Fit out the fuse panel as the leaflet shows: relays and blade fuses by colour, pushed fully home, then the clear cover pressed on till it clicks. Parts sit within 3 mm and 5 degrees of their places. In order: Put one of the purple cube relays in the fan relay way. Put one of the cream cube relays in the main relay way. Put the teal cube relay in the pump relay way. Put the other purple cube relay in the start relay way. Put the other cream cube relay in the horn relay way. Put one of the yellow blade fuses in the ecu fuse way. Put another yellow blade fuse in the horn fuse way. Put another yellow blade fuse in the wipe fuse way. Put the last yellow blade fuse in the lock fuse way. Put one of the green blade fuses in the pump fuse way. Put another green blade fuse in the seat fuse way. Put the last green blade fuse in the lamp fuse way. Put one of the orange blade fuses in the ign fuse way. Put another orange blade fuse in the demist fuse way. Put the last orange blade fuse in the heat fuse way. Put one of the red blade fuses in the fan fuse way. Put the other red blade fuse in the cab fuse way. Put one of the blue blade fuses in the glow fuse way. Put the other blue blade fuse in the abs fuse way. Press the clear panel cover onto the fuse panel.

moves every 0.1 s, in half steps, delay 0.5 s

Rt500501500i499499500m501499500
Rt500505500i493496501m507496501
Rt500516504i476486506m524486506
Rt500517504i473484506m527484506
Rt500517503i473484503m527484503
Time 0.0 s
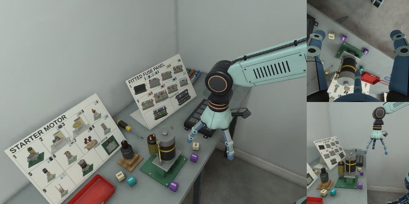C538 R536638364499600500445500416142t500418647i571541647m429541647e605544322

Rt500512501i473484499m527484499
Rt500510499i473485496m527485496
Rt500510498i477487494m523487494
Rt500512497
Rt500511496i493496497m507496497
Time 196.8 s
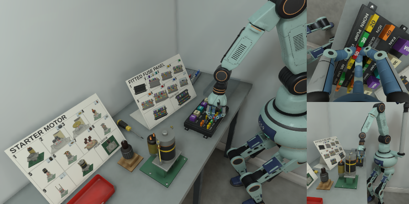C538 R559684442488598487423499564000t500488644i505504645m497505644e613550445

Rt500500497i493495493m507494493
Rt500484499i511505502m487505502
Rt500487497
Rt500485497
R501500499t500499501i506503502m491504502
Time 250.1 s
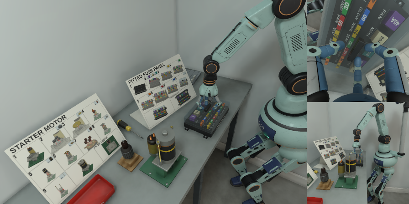C538 R552676456499600500420499561047t500461645i524515647m476513646e612551447

R500486500t500491501i514508500m487508500
R500468500t500485501i519511500m481511500
R500442500
R499420501
R499408501500500497500
R500410500
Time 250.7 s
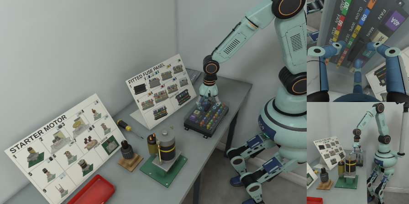C538 R552675456499600500420499561053t500461646i528516647m472516647e613551446

R500434500
R500460500i501500500
R497482500
R497496500
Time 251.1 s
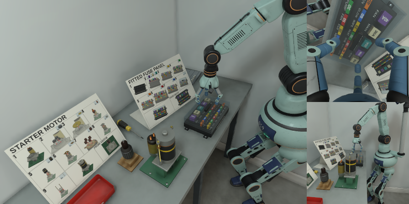C538 R552659456499600500420499560087t500448647i544526647m455526647e623547445

hold
hold
hold
hold
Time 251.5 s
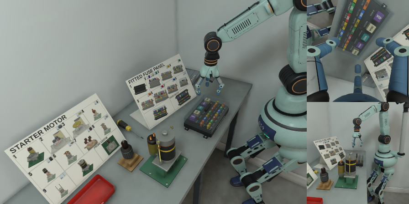C538 R552649456499600500420499560088t500448647i545526647m455526647e628545445

hold
hold
hold
hold
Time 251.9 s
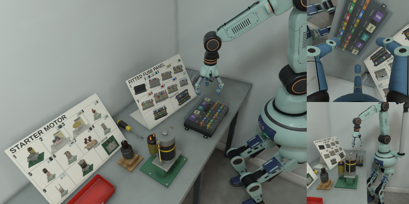C538 R552649456500600500420500560088t500448647i545526647m455526647e628545445

hold
hold
hold
hold
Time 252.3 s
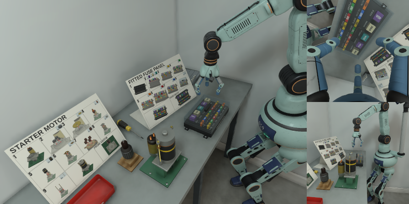C538 R552649456500600500420500560088t500448647i545526647m455526647e628545445

done
